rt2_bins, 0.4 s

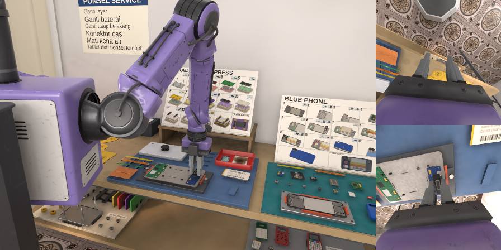R 361 -413 62, 1 0 -100, -30 -95 0, 16. L 327 73 141, 0 0 -100, 0 100 0, 40. Camera -515 -399 527, 95 2 -32, 2 -100 1

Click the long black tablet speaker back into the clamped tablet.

0 121 129 122 128 128 128 255 128 128 128 128 128 128 146
